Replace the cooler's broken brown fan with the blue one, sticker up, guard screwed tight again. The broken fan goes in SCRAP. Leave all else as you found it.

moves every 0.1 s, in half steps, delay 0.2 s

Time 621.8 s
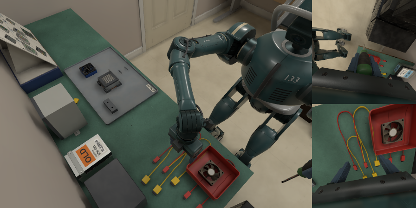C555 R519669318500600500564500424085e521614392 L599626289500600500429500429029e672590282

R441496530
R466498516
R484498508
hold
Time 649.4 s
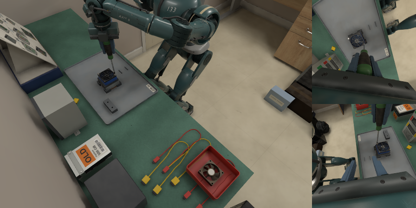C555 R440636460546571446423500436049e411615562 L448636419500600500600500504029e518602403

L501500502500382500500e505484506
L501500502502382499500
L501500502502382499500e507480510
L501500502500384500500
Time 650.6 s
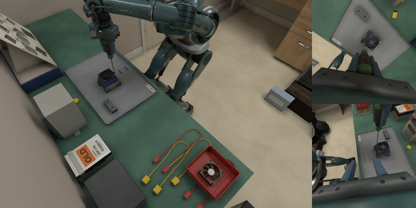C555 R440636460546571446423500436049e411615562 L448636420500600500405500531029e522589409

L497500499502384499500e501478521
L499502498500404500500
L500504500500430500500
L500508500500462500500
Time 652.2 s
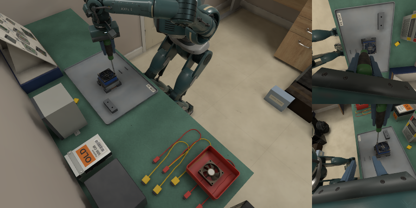C555 R440636460546571446423500436049e411615562 L448638420500600500403500474029e522587411

L502506499500620500500e497522484
L502506499500620500500
L500506500498620501500
L499506498500622500500e495522485
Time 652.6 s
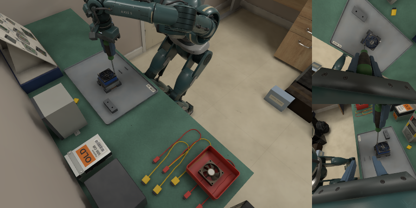C555 R440636460546571446423500436049e411615562 L448638420500600500412500548029e522591407

L499506498500622500500
L499506498500622500500
L499504498500622500500e496522491
L499504498500620500500
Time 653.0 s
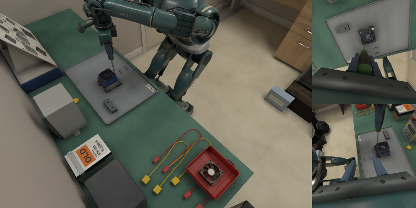C555 R441636460546571446423500436049e411615562 L448637420500600499493501600029e521596405

L499504498500620500500e494518492
L497504499500620500500
L497504499500620500500
L497504499500620500500e494514496
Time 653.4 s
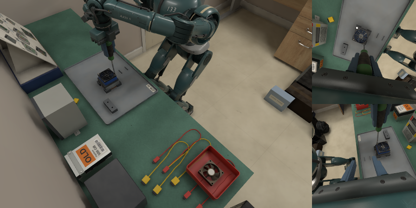C555 R440636460546571446423500436049e411615562 L448637419500600499566501575029e520600403

L498504501500618500500
L498504501500620500500
L498504501500612500500e494514496
L498496501502572499500
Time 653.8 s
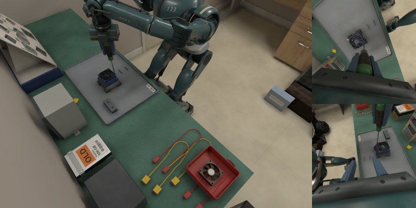C555 R440636460546571446423500436049e411615562 L447637419500600499599500485029e518603402

L500490500502518499500
L501490502502456499500
L503494501500406500500
L502498499500386500500e508484503
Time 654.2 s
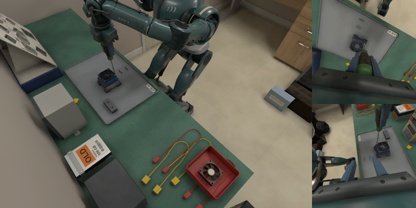C555 R440636460546571446423500436049e411615562 L447637419500600500578500437029e517605402

L502500499500384500500
L503500501502382499500e509482505
L503500501502384499500
L503498501500382500500
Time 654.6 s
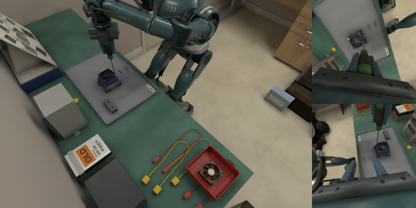C555 R440636460546571446423500436049e411615562 L448636419500600500599500512029e518602403

L501500502500382500500e508482507
L501500502502382499500
L501498502503382501500e506480508
L500500500500382500500
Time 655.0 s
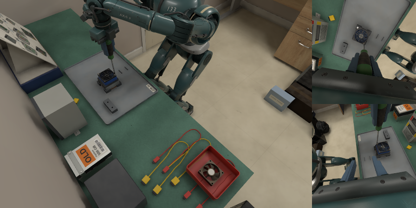C555 R440636460546571446423500436049e411615562 L448636420500600500553500585029e520598404

L501500502500380500500e505478511
L499500503503382501500
L498498501503384501500e504478514
L498498501502382499500
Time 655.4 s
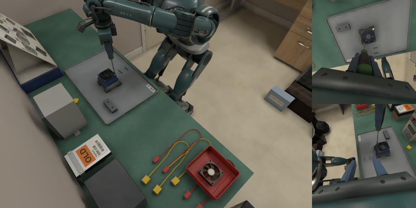C555 R440636460546571446423500436049e411615562 L448636420500600500467501594029e521594406

L497498504500382500500
L498500501500380500500e503478516
L497500499501382502500
L497498499503382501500e503476521
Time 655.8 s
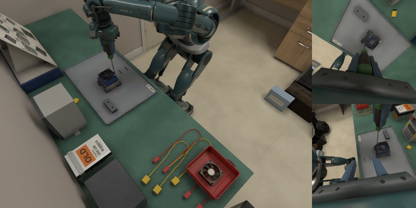C555 R440636460546571446423500436049e411615562 L448636420500600500406500534029e522590409

L500500500502386499500
L500500500500406500500
L500504500500428500500
L499508498500462500500
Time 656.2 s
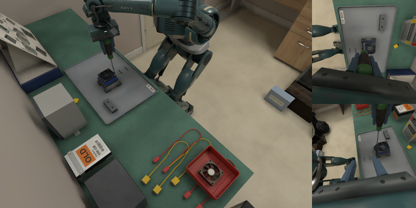C555 R440636460546571446423500436049e411615562 L447636420500600500409500458029e522585413

L500512500500494500500
L500508500500536500500e500504496
L501504502500566500500e500510491
L500504500500552500500
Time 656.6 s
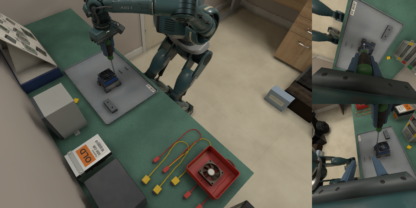C555 R440636460546571446423500436049e411615562 L447638420500600500435500424029e522584414

L500504500
hold
L500504500500502500500
L500504500500510500500
